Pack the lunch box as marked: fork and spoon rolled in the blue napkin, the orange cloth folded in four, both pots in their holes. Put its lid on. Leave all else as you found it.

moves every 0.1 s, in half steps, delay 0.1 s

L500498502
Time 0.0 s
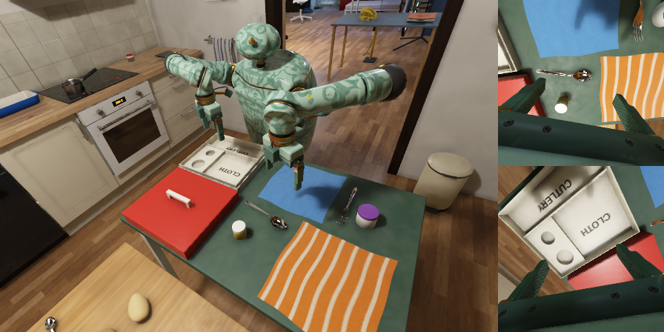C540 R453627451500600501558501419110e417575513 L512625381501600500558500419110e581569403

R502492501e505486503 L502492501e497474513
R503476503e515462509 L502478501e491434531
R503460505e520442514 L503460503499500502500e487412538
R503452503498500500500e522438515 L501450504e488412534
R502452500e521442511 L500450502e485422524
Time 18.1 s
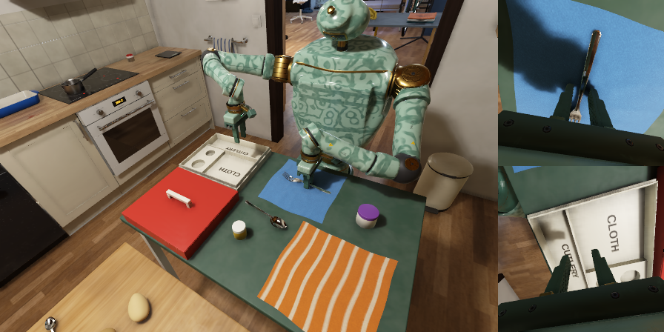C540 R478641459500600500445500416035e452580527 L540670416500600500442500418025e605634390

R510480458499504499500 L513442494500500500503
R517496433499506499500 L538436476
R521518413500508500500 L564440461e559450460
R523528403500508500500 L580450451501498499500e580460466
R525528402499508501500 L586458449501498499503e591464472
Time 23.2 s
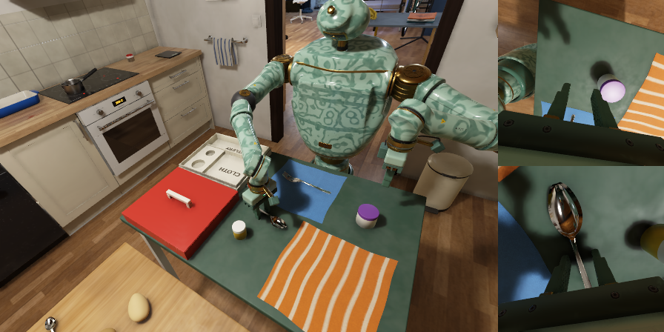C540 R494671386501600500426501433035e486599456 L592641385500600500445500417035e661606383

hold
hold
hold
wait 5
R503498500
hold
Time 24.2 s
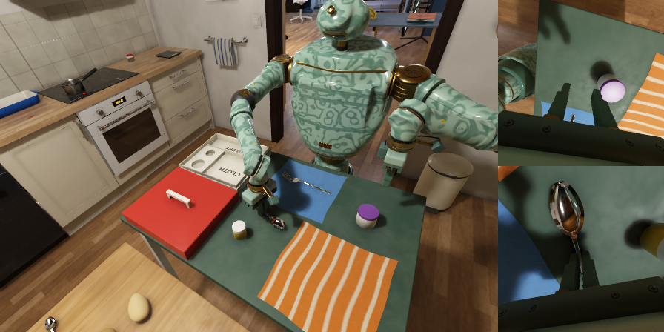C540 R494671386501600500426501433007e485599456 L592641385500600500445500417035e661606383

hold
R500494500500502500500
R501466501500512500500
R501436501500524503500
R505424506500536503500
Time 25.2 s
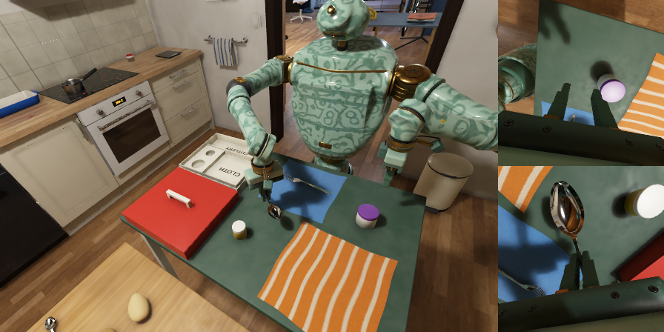C540 R500655389499600500403499478007e482588459 L592641385500600500445500417035e661606383

R538502524501568499500
R538502524501568499500
R538502524500568500500
R540504526500568500500
R540504526501568499500
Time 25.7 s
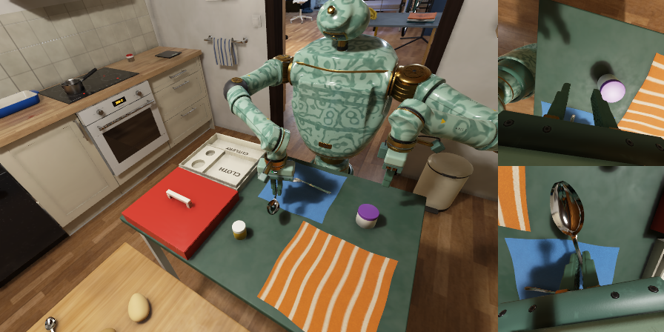C540 R510656395499600500408499540007e479590460 L592641385500600500445500417035e661606383

R540504526501568499500
R541502525500568500500
R540502526500568500500
R540504526499568499500
R538504524499568499500
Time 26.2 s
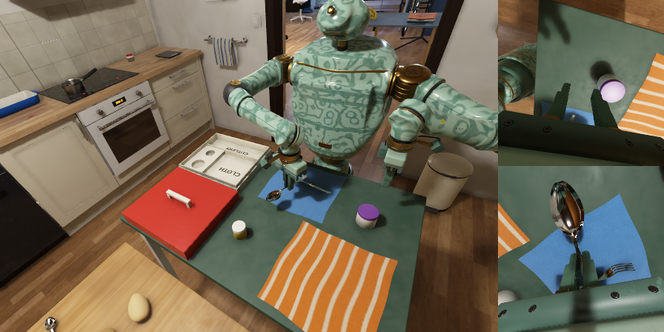C540 R521657402499600500451500587007e479593461 L592641385500600500445500417035e661606383

R538504524501568499500
R540504526501568499500
R541502525500568500500e507528496
R540504526501568499500
R537504523501568499500
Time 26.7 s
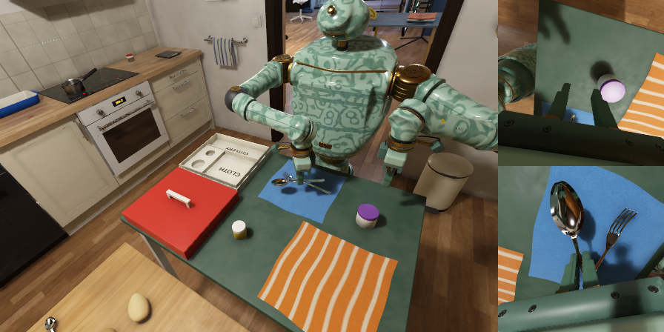C540 R532658409500600500513500599007e481600459 L592640385500600500445500417035e661606383

R532506520500566500500
R527510518500552500500
R523514517500536500500
R514510509500520500500
hold
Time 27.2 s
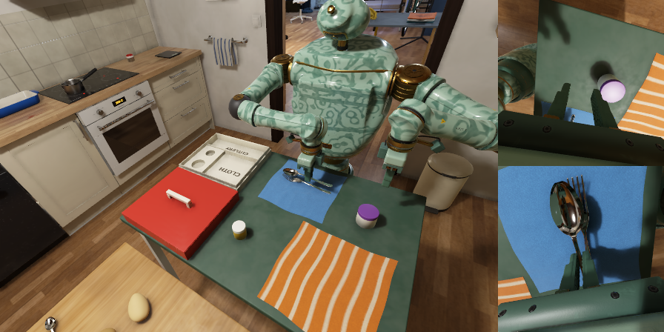C540 R540661414499600500557500582007e483605458 L592641385500600500445500417035e661606383

hold
hold
R498514504
R498528507
R500530506
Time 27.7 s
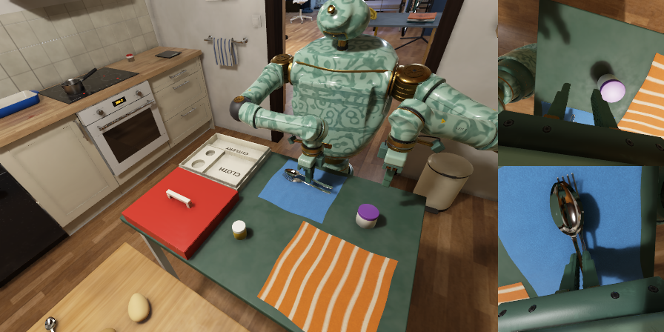C540 R540664414500600500558500582007e483607459 L592641385500600500445500417035e661606383

R500528503500500500515
R501516501
R501504501
hold
hold
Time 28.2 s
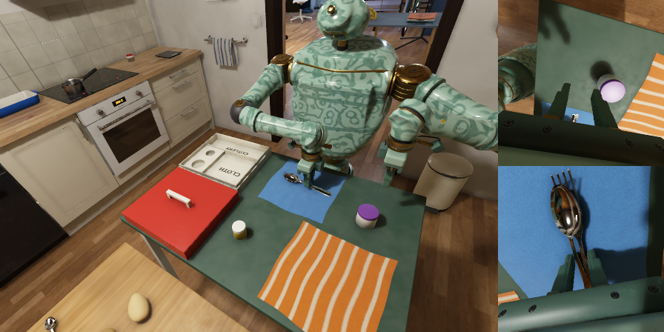C540 R540668415500600500558500582022e483610459 L592641385500600500445500417035e661606383

hold
R497476508 L495484513
R492454521501500499505 L486476526
R481458550 L475502547500502500500
R471478578500500500503 L467536562
R466494590 L463554569
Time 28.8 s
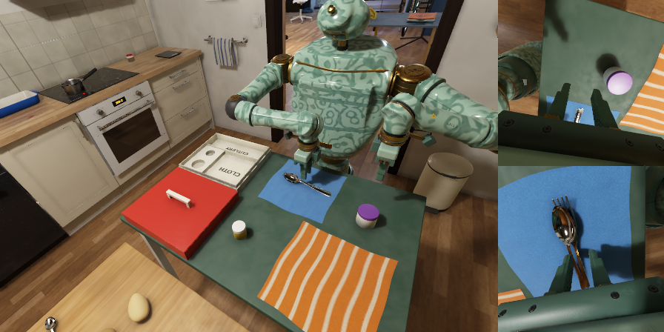C540 R536661425500600500558500582030e475606465 L587642394500600500444500417035e656606381

R464502595 L463554569500502500500
R464510595 L466556569e444548494
R466518590 L464556568501502501497e442552499
R474528570 L464556568e439552504
R482532546500500500503 L466554564500502500500e440550508
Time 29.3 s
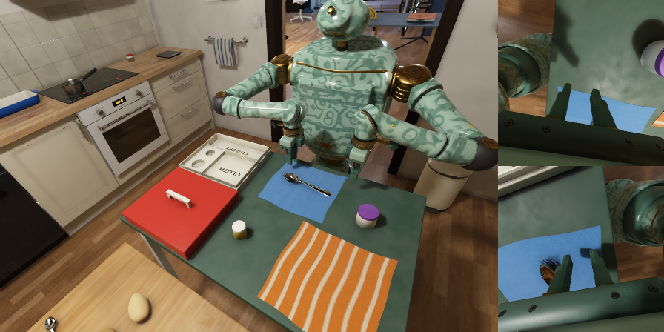C540 R527664448500600500558500582030e463609482 L577657412500600500443500418032e640618380

R493524525 L476552548
R498508510 L486546532
L495528515
hold
hold
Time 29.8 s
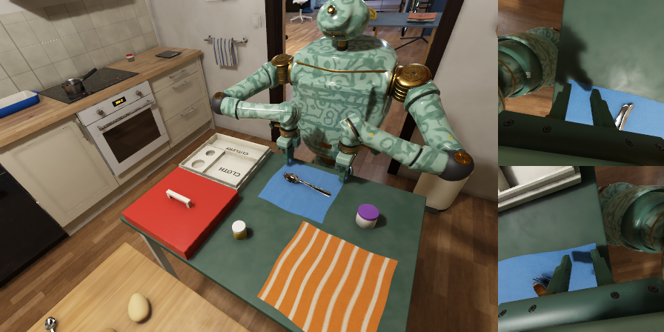C540 R526667451501600500558500582033e461611485 L573667420500600500443500418032e633627382

hold
R500502500 L500502500
R501514499501500501500 L497514503500502500500
R503524500 L495524507
R501520501 L497520506
R501510501 L499510501
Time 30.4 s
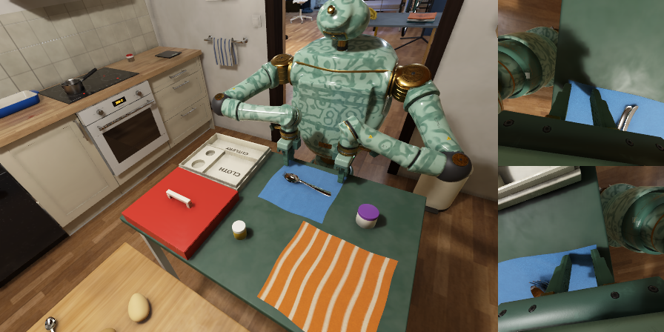C540 R526671451500600500558500582033e462613484 L572670421500600500442500419032e633629384

R500508500500502500497
R499508499500502500490 L500508500500500500490
R495506494500500500490 L496506496500500500490
R491506490500500500490 L493506490501500499490
R489506488499500501490 L491506487500500500490
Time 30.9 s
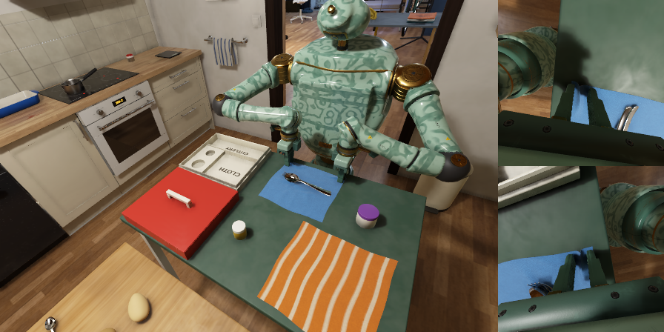C540 R526671450500600501558499581013e462613484 L572670420500600500442500419020e633629384

R491506487499500501493 L491504487500500500490
R492504488500500500495 L493504490500500500494
R492504491 L495504491500500500495
L497506494
R497506497
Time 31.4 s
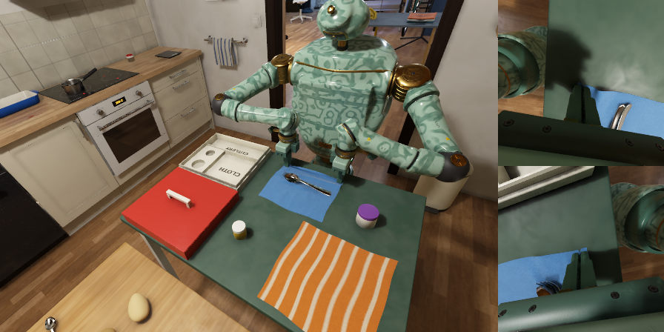C540 R524671448500600501558499581002e462613485 L570670418500600500442500419003e632629383

R499506499
hold
hold
R491480490 L489480488
R481454479 L477454475
R467446457500500500495 L463446453
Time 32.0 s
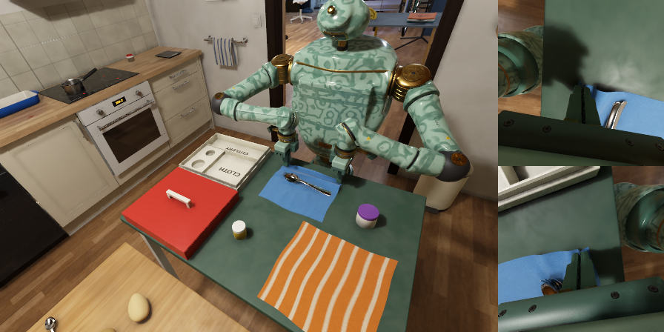C540 R522666445500600501558500581002e461609484 L567665415500600500442500419002e630625381

R456456440 L455456438501500501500e478474490
R457484441 L454486434
R464514452 L459516440
R471530462 L466532450
R479532471499500501520 L472532460499500501520
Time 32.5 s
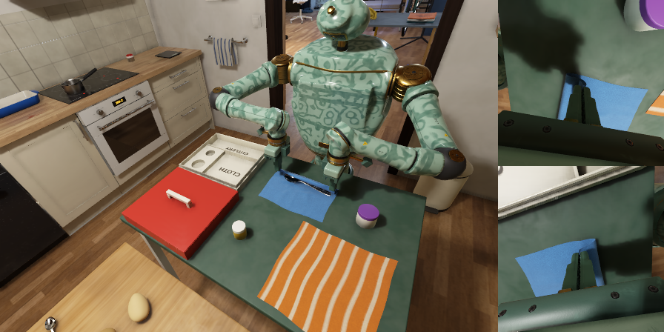C540 R512665431500600501558499581002e461606483 L556664399500600501442501419002e625625381

R490520483 L485522478
hold
R500500500
R497500497499500501505 L499500499500500500505
R484498479500500500500 L485498481
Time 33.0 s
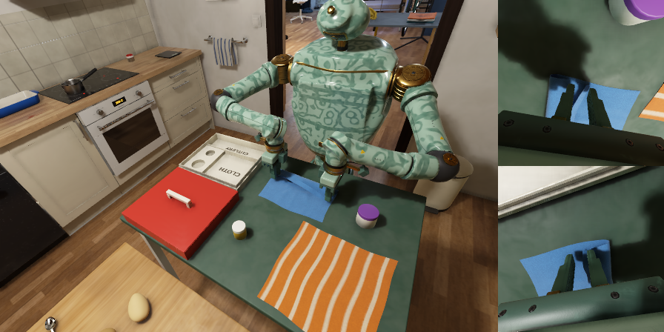C540 R510667429499600500558500581027e462607482 L554667396500600500442500419027e624627382

R469494457500500500505 L472496463500500500505e477504505
R456486437 L464488449e469498504
R451482428 L462482440e464490503
R456496437 L467496443e467500506
R467514452 L475514452
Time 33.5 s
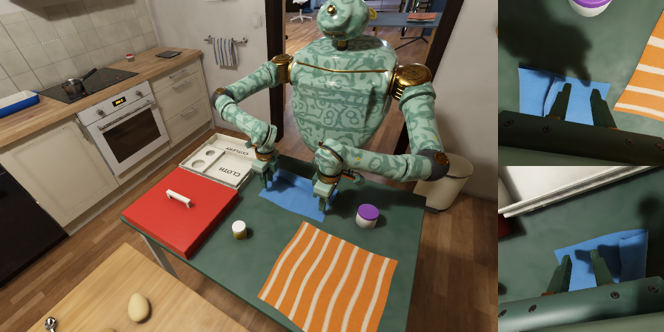C540 R499665413500600501558500581032e465604476 L545664382500600501442501419032e616626383

R481516474 L487516471
R495506491
hold
hold
R500502500 L500502500
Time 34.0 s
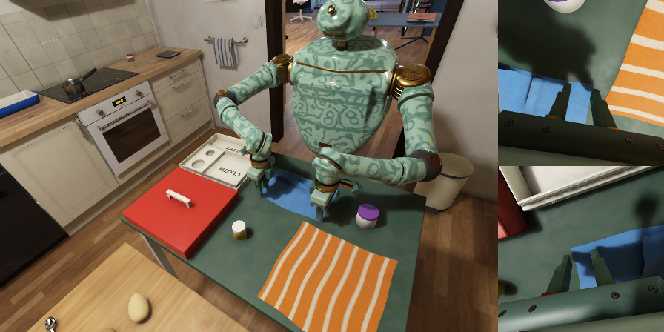C540 R497667409499600500558500581032e466605475 L543667379500600500441500419032e614627384

R501516501499500499500 L499516501499498501500
R503526503 L498526504497498500500
R501522501 L498522504
R500512500 L500512503
R500510500 L501512501
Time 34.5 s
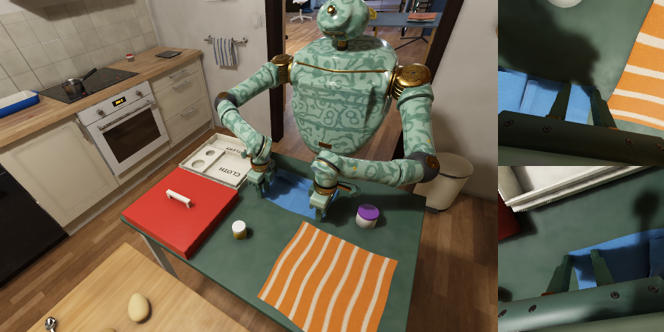C540 R497671410500600500558500581032e467608475 L543670379500600499442499418032e614630386

R501510501500498500490 L501510501500500500490
R503508506500498500490 L504508507500500500490
R507508510500500500490 L508508509500500500490
R508508512500500500490 L511508512501500499490
R508506515500500500491 L511508512500498500494
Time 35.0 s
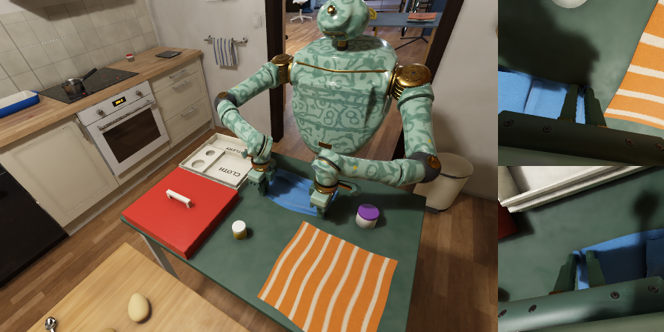C540 R498671411500600500558500582011e466608476 L544670381500600499442499418012e615630385

R508506512500500500494 L508506512500500500494
R505508509 L508508509
hold
R501506504 L503506503
hold
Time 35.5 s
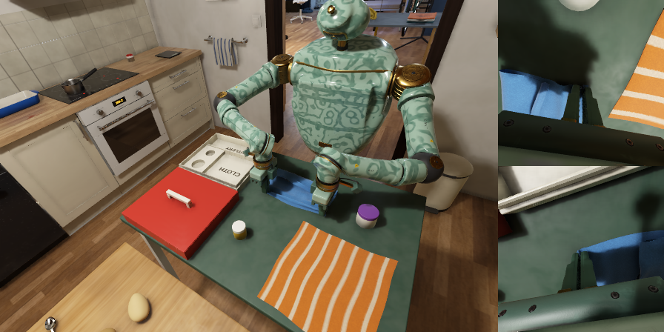C540 R499671413500600500557500582002e466608477 L545670382499600499442499418007e616630385

hold
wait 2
R504482510 L504484507
R509458519 L508458517
R520436533 L517436533
R532432550 L530434548
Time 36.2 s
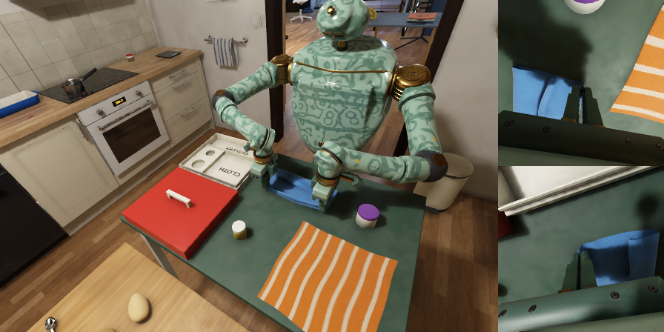C540 R501663417500600500558500582002e463604479 L547662386499600499442499418007e618624382

R542444561 L541444563
R549464569 L548464570e530468486
R549494569 L553492573e530492494
R547520563 L553518573
R540538553 L545538564
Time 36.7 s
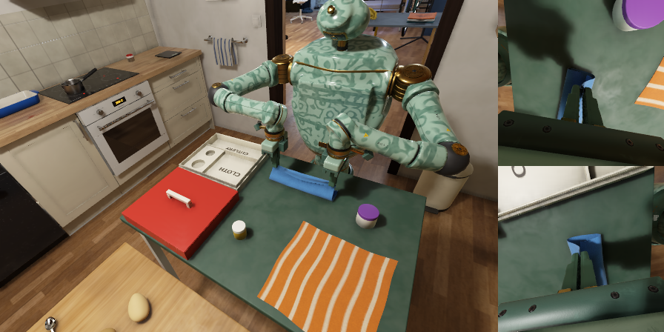C540 R514657434500600499558500582002e460603484 L559656404499600498442498418007e626618379

R529546541 L536546551
R521546529 L528546540
R515540522500500500522 L521540529501500499517
R509524513 L512524516
hold
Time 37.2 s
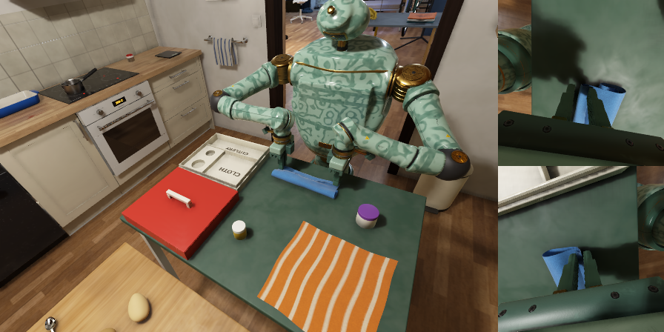C540 R519668441500600500558500582024e461610485 L566667414500600499442499418024e630625382

L501500501
R503500503 L503500503
R515502519 L513502518e504510504
R525502537500500500505 L522500534
R529490541 L525484537
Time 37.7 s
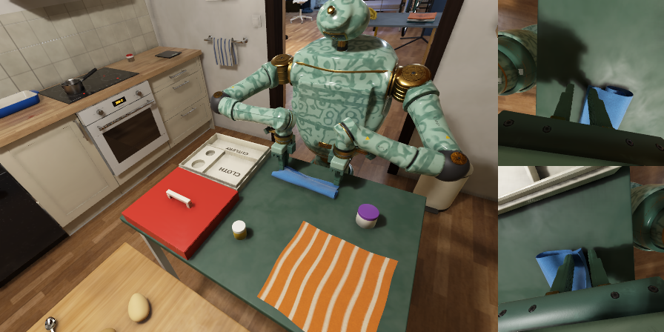C540 R522668445500600500557500582024e461611485 L569667417500600500442499418024e631627382

R525478534500500500516 L521460529
R516462512 L515432513
R509454492501500499507 L512416492
R514466465 L523428460e536440486
R523484442500500500507 L539448432e574466498
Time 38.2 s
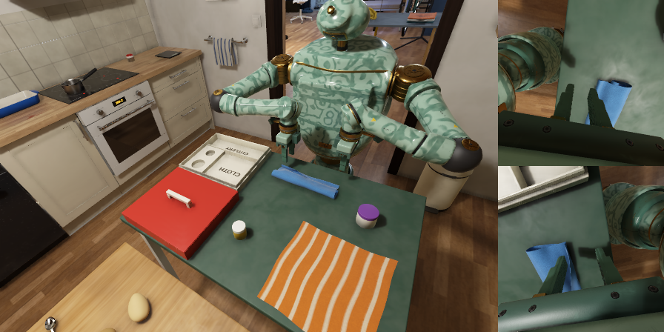C540 R526660446500600500558500582047e463607481 L574651417500600499442499418024e633611377

R526496428500500500500 L548464419e589480506
R526502425500500500507 L549472415
R526506425 L548474416
R526506425499500499505 L548474416
R524504432 L545478424
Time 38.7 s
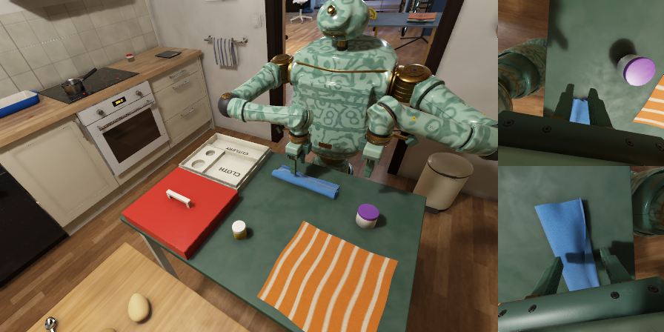C540 R533660426500600500558499582066e473606467 L587643395500600500442500418024e656606381

R520504444 L535482438
R511502468 L520488466
L508496490
hold
hold
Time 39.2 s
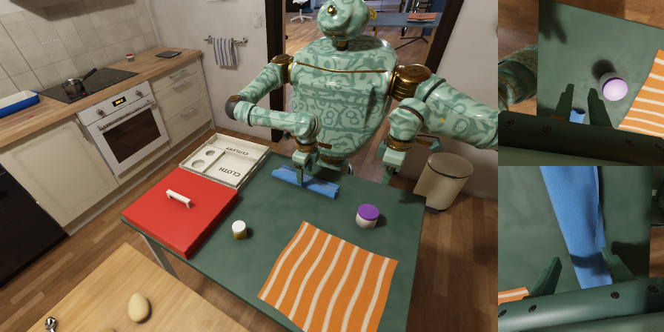C540 R536661418501600500558500582066e478606462 L592640386500600500442500418024e661605383

R500518500
R500538500
R499544501501498501500
R499540499500498503500
R500524500
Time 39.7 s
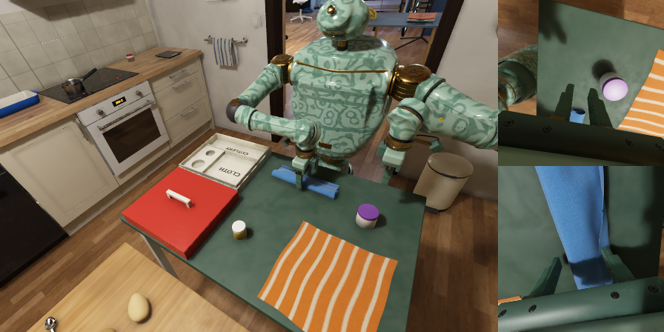C540 R536669418500600500557500582066e479611463 L592640386500600500442500418024e661605383

hold
hold
R500500500500500500460
R500500500500500500460
R501500501500500500461
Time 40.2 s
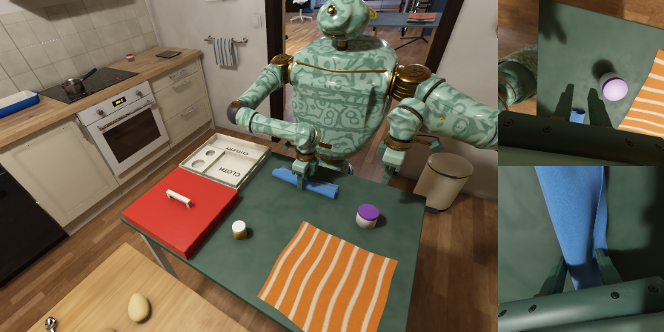C540 R536671418499600500557500582026e479612463 L592640386500600500442500418024e661605383

hold
hold
hold
hold
R500498500500500500497
